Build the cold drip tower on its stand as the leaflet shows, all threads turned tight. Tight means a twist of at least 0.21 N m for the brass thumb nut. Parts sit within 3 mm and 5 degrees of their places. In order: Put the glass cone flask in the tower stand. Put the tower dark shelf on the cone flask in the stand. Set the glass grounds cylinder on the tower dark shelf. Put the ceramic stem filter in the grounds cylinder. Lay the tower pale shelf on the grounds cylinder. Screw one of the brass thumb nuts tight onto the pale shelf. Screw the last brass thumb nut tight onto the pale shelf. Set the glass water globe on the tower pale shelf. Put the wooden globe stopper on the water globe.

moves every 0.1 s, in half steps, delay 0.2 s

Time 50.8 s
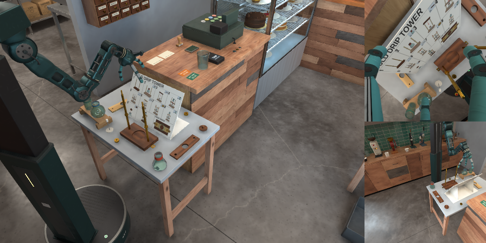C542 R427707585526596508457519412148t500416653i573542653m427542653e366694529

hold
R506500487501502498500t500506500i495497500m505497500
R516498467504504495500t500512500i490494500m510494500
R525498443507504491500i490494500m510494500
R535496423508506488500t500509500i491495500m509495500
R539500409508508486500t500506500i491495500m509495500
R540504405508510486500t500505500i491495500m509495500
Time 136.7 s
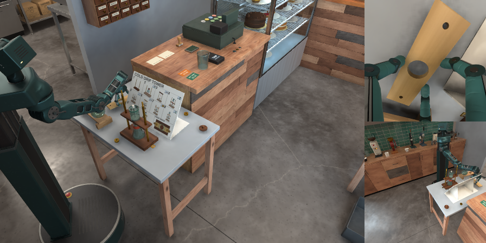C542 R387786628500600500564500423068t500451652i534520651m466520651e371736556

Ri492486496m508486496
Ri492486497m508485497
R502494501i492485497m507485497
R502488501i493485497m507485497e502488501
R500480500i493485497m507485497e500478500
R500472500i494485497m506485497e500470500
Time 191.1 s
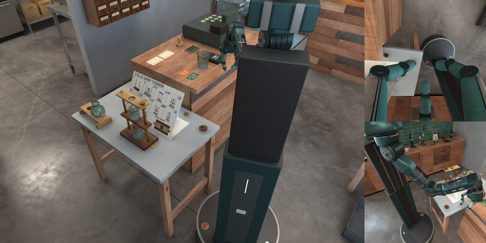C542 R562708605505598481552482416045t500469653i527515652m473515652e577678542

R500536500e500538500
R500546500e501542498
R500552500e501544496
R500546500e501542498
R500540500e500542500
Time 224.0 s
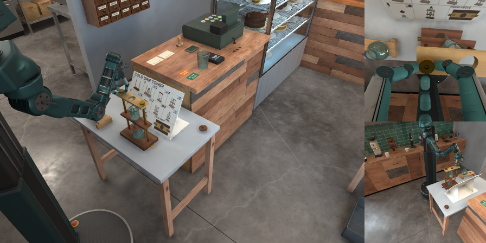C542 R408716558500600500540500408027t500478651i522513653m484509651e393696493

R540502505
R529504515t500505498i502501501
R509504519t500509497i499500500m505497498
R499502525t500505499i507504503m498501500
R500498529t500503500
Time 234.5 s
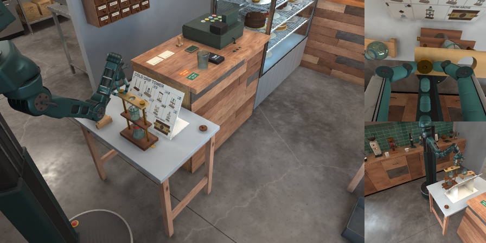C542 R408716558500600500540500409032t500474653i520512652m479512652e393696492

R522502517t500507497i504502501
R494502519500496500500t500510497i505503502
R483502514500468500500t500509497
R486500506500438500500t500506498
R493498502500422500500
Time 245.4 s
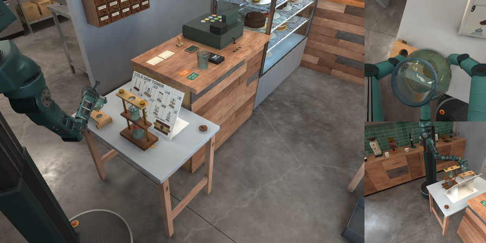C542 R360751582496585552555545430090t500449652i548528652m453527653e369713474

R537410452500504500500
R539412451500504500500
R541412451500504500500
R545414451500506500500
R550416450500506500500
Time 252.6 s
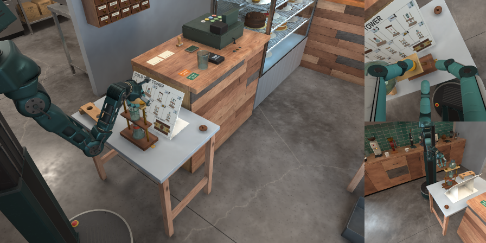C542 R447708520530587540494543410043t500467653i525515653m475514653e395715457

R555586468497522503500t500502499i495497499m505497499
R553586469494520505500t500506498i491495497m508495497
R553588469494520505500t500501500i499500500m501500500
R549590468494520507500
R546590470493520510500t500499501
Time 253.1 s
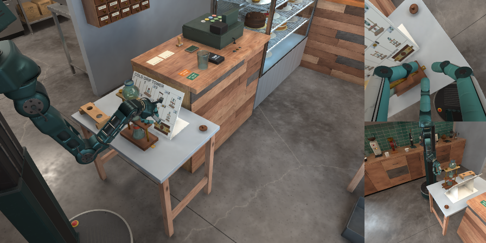C542 R462731511533589530476539411026t500476652i518510651m482510651e389719449

R544592471490520514500
R539592472489518516500
R536594471488518519500
R532596470488518521500
R529596471488518521500
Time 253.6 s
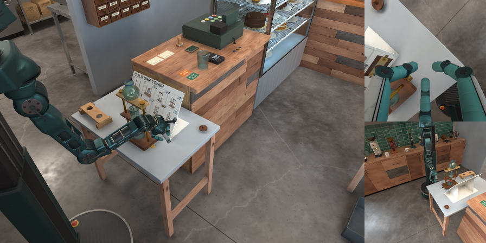C542 R473756503526595517456528414031t500476652i521512653m480512652e392718448

R526590474490516522500
R521570479491512518500
R515550484492508512500
R507526491496504507500
R501508498499502502500
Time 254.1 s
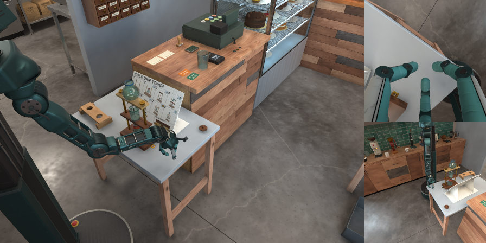C542 R480778496509599505441510420031t500476652i521512653m480512652e403713452

hold
hold
hold
B500500494
B500500483
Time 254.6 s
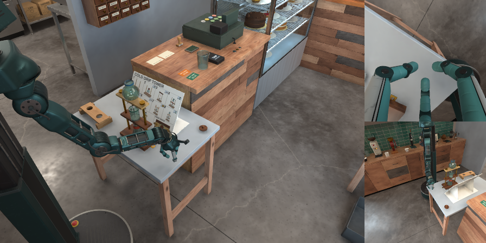C542 R480780495507600504440508420031t500476652i521512653m480512652e406712453

B500500469
R501500498 B500500457
R501500496 B499500447
R501500496 B499500439
B500500431
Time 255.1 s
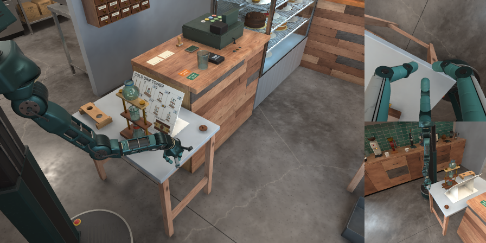C542 R486781482508600503433508427031t500476652i521512653m480512652e407712448

B500500426
B499500422
R501500498 B499500421
B500500420
B500500423
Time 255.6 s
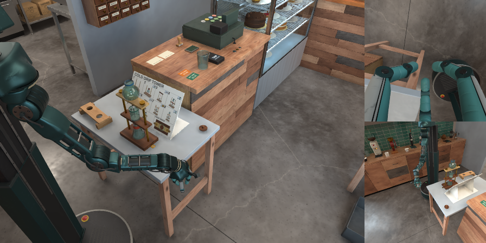C542 R494781444508600501416508447031t500476652i521512653m480512652e410712433

B499500428
B499500435
R499500502 B499500443
B500500452
B500500463
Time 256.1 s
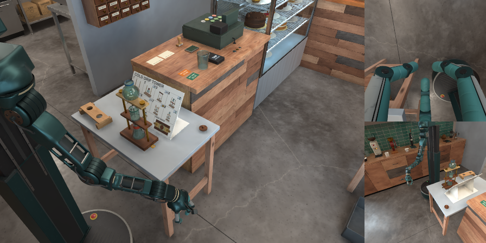C542 R493781405508600499405508471031t500476652i521512653m480512652e408712416

R501500502 B500500475
B500500488
R501500504 B503500498
B509500501
B517500501
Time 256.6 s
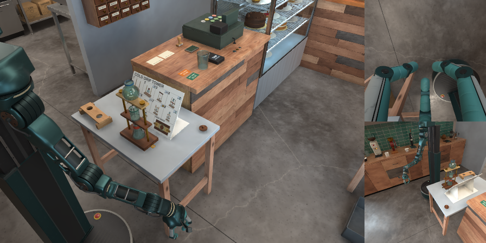C542 R490781391508600498402508481031t500476652i521512653m480512652e406712409

B526500501
B534500501
B542500500
R502502499 B549500500
B555500500
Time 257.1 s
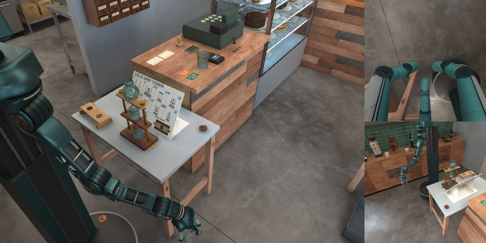C542 R501780387509600498402508480031t500476652i521512653m480512652e415712405

B560500500
B565500500
B569500501
B571500501
B572500500
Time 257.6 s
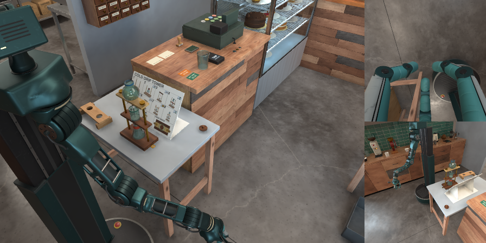C542 R530780375509600498402508480031t500476652i521512653m480512652e442712394

B573500500
B573500500
B571500500
B569500500
B565500500
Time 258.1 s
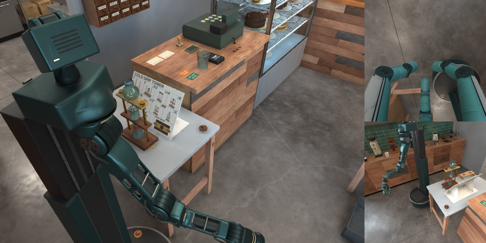C542 R565781360508600498402508480031t500476652i521512653m480512652e478712379

B561500501
B556500501
B550500500
B542500500
B535500500
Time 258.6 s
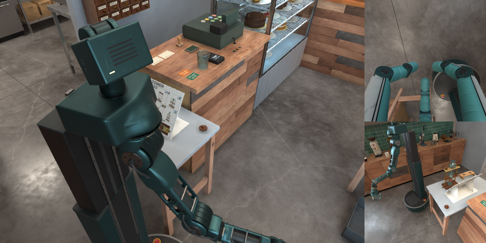C542 R595781347508600498402508480031t500476652i521512653m480512652e509712365

B527500500
B519500500
B511500500
B504500501
B502500505
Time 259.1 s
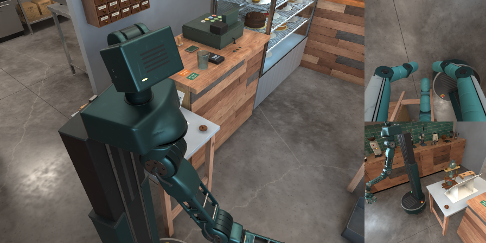C542 R609781341508600498402508480031t500476652i521512653m480512652e525712359

B503500511
B505500517
B507500524
B509500530
R501500502 B512501536
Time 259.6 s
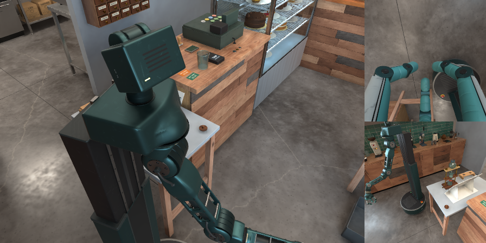C542 R612780345509600499403508477031t500476652i521512653m480512652e527712359

B513501541
B515501546
B516501550
B518501556
B519501561
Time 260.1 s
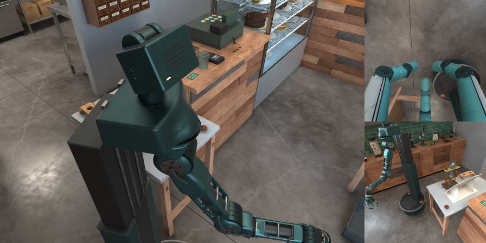C542 R622780365509600500408508463031t500476652i521512653m480512652e535712366

B521501565
R499500502 B522502569
B523502574
B524502576
B525502577
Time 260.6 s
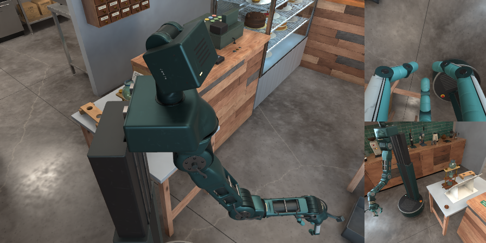C542 R631780399508600502419508442031t500476652i521512653m480512652e546712379

B526502581
B527502583
R499500502 B527502585
B528502586
R499500502 B528503588
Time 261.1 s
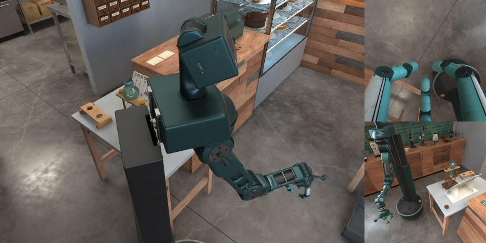C542 R631781443507600504440508421031t500476652i521512653m480512652e556712398

B528503588
B528503588
B527503585
B527503585
B527503583
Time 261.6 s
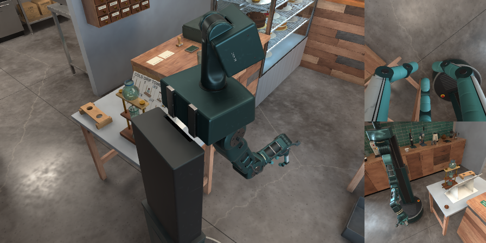C542 R616781488506600506469508405031t500476652i521512653m480512652e560712422

B527503582
B525503579
R500500500 B524502577
B524502573
B523502572
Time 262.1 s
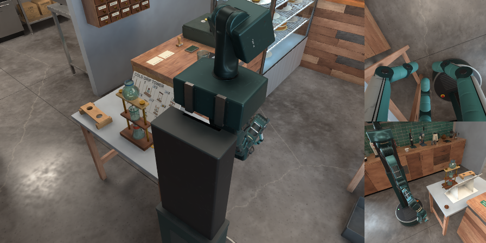C542 R590781525503600508499508400031t500476652i521512653m480512652e556712445

B521502569
B520502564
B519502559
B517502554
B515502550
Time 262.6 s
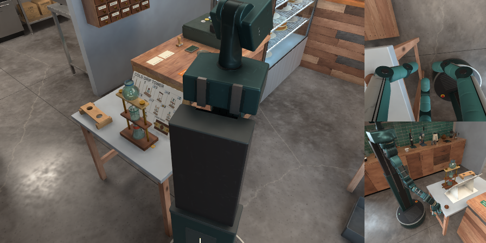C542 R560781548501600508524508403031t500476652i521512653m480512652e547712462

R502500499 B514502545
B512502539
B510501533
B509501528
B507501523
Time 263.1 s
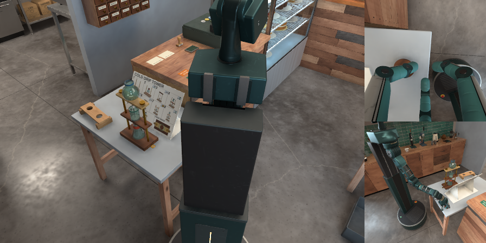C542 R538781559500600508540508409031t500476652i521512653m480512652e539712472

B505501516
R502498499 B502501511
R502498499
hold
hold
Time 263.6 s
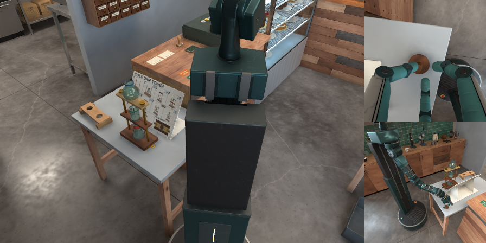C542 R530781562500600508545508411031t500476652i521512653m480512652e536712476

hold
hold
hold
hold
hold
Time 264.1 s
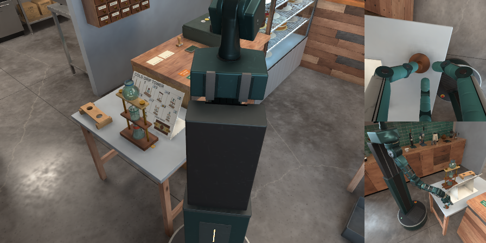C542 R530781561499600509545508411031t500476652i521512653m480512652e535712476

R491494504 B500500500
R481492507
R481496509
R487504509
R492504506
hold
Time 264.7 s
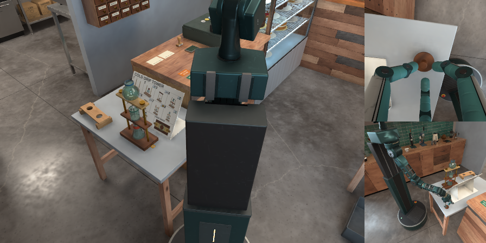C542 R527780562499600509546508411031t500476652i521512653m480512652e534711477

hold
hold
R500516500
R502534501
R502538499501500498500
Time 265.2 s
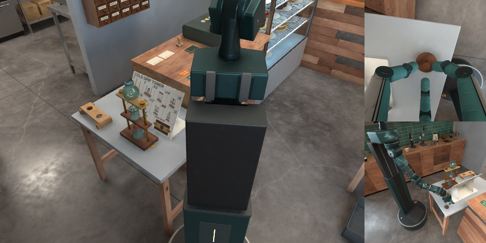C542 R526780563499600509546508411031t500476652i521512653m480512652e534711478

R501530498
R498516499502500501500
hold
hold
hold
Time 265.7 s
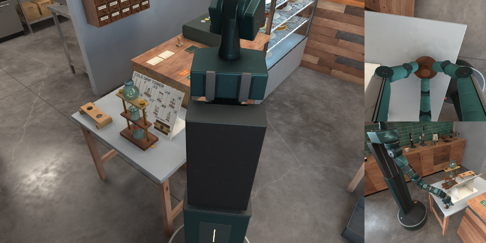C542 R526788563500600509545508411031t500476652i521512653m480512652e534709480

Rt500505500i495497500m504498500
hold
Rt500505500m504497500
Rt500505500i495497500m505497500
Rt500505500i495497500
Rt500505500i495497500m505497500
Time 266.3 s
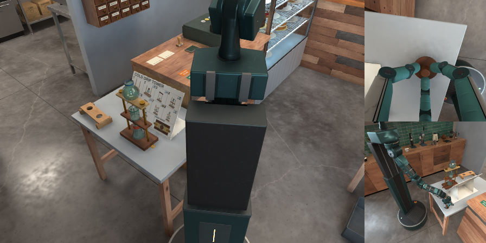C542 R526788563500600509545509411022t500480652i517510653m483510653e534710480

Rt500505500i495497500m505497500
R500502500t500503499i496497498m504498498
Rt500507496i489494494m510494494
Rt500511493i484491489m515491490
Rt500510494i486492491m513492492
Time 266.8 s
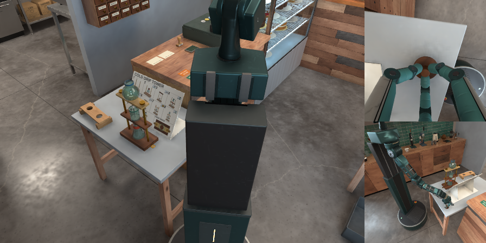C542 R526787563500600510545509411014t500485653i513507654m487508653e534709480

R500500500t500508496i489493493m511494494
hold
hold
R500484500
R498464499500498500500
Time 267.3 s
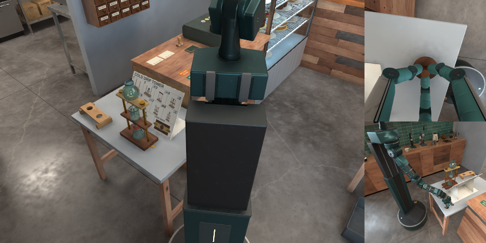C542 R526788563500600509545509411012t500485652i512507652m487507652e534709480

R490442493500492500500
R478428481498484499500
R465416471499476498500t500509496i488493493m512493493
R456412464499470498500t500510495i486492492m513492492
R450410463499466498500t500511495i485491491m515491491
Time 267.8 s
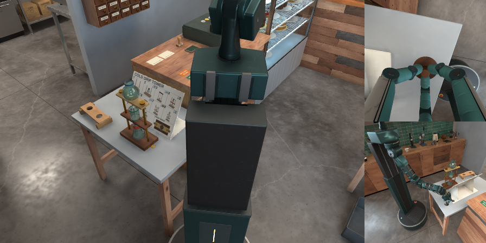C542 R523774561499600509552508415012t500485652i512507652m487507652e533712475

R446410464498466499500t500512494i484491490m516491490
R440412468498468499500
R437412473498472499500
R433412481498478499500
R430414484498480499500
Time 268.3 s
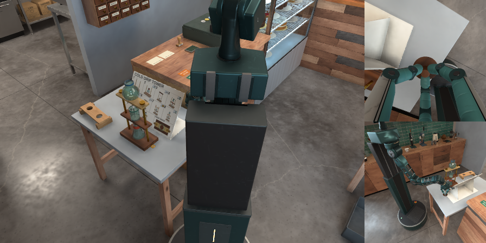C542 R509751552499600509575507434012t500486652i512507652m487507652e530714471

R428416490498484501500
R427416494498486501500t500510495i486492492m514492492
R424416495498490499500t500508497i489493494m511494494
R424418497500492500500
R423420501499492502500
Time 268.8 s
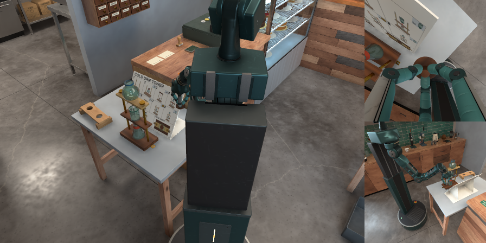C542 R490728548498600508584506446012t500486652i512507652m487507652e522709480

R422420503499494502500t500508496
R422422503498494501500
R421422500498494501500
R420424502499492502500
R418426501502492501500
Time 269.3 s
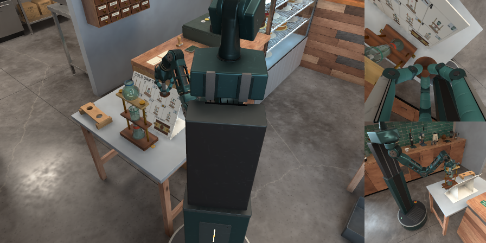C542 R470707548497600506587506451012t500486652i512507652m487507652e509697490

R416428501500492500500
R412432502499490502500
R408440501499488502500
R408452501499484502500
R413468500499482502500t500509496i488493493m512493493
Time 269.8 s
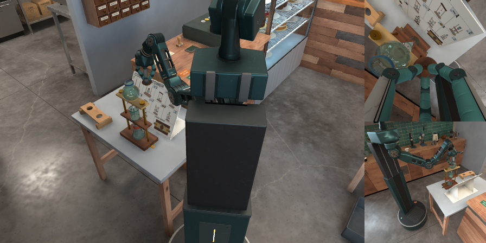C542 R447689548496600506591506458012t500486652i512507652m487507652e494679497

R419484500501482502500t500510495i486492492m513492492
R442500500501488502500t500511494i485491491m515491491
R465510500501492502500t500512494i484490490m516490490
R485510502
Rt500508497i489493494m511493494
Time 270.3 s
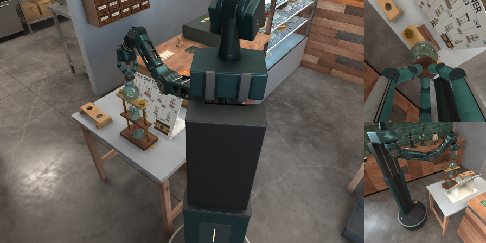C542 R427684548495600504595506471012t500486652i512507652m487507652e482664498

hold
Rt500508496
Rm511493494
R501500498
R499500496
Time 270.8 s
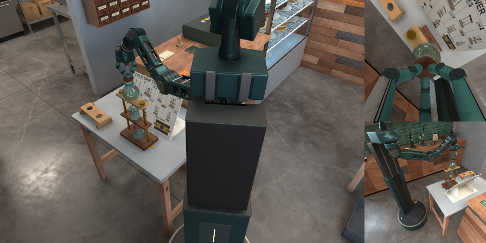C542 R426684549494600505596507472012t500486652i512507652m487507652e482663498

R500504494500498500500
R502508494
R501510496
R501510498
R500508500
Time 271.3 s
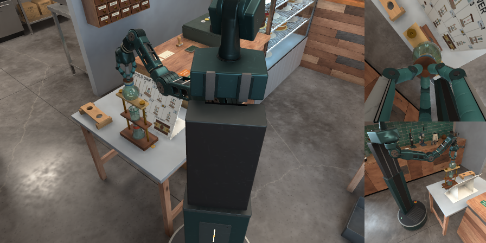C542 R426686547494600505596507473012t500486652i512507652m487507652e482665497

R500504500
hold
hold
R500500500
R500502500t500509496i487492493m512492493
R500506500i487492492m513492492
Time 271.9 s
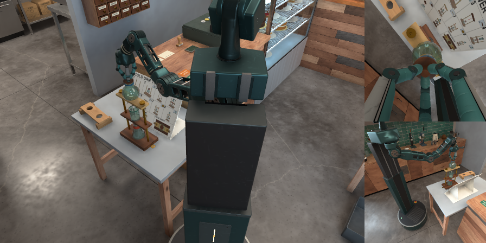C542 R426687547494600505596507473012t500486652i512507652m487507652e482666497

R500510500
R500514500t500510495i486492492m514492492
R500518500t500512494i484491490m515491491
R500522500t500513493i483490489m517490489
R500526500499500498500t500514493i482489489m518489489
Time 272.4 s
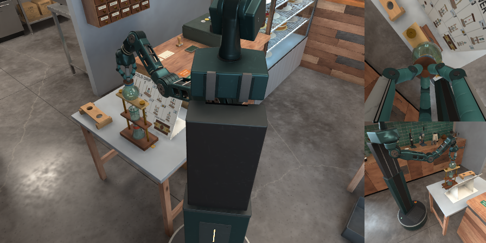C542 R426687547493600506596508473012t500486652i512507652m487507652e482666497

R500532500
R498534499
R498536499
R498536501
R499538502
